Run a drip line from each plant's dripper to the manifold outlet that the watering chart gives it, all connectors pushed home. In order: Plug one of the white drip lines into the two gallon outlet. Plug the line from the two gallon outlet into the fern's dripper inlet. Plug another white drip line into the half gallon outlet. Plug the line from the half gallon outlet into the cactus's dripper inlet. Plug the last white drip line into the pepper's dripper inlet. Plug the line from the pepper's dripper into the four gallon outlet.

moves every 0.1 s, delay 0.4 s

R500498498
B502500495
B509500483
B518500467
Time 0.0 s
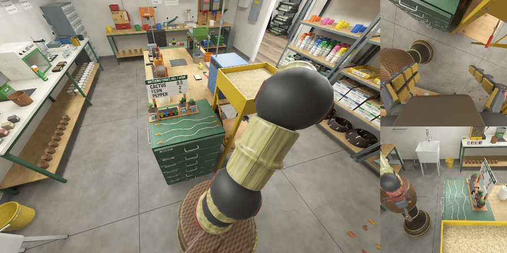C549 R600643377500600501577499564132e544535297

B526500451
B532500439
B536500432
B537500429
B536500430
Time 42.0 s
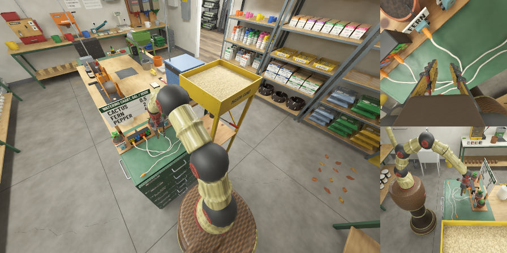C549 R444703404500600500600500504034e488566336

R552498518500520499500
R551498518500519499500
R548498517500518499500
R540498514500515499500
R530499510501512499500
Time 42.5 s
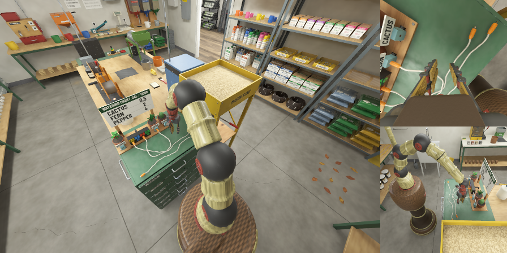C549 R471703415499600500595501468034e501564341

R516498504
R505498500501502499500
hold
hold
hold
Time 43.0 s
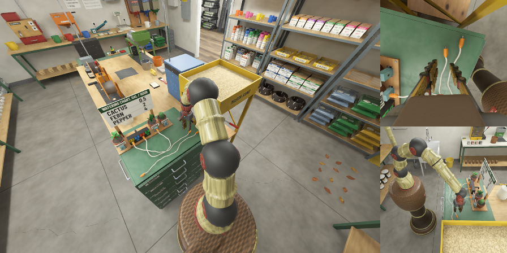C549 R494703423499600499581500441034e512566345

hold
R499498498
hold
hold
R499498498
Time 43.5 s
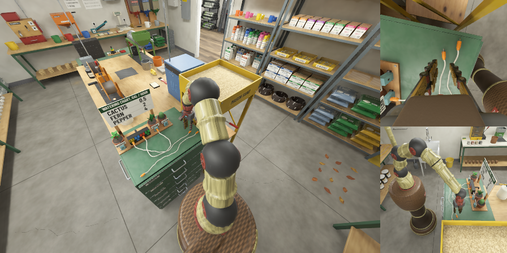C549 R495703424500600500580500440034e513565345

hold
hold
R500508498
R501519498
R501529497
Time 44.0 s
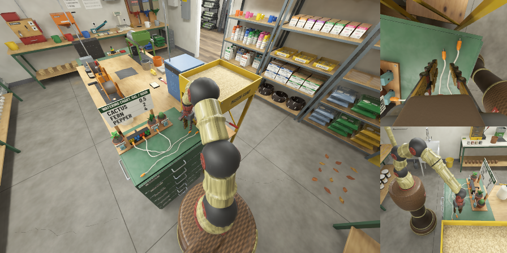C549 R495703424500600500580500440034e512565345

R501531498
R501526498
R500517498500500500466
R500506498
R500502497
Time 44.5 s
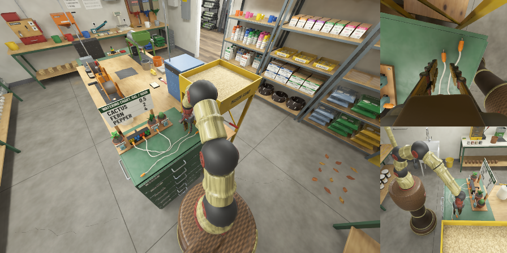C549 R495712424500600500580500440034e512569348

hold
hold
hold
hold
hold
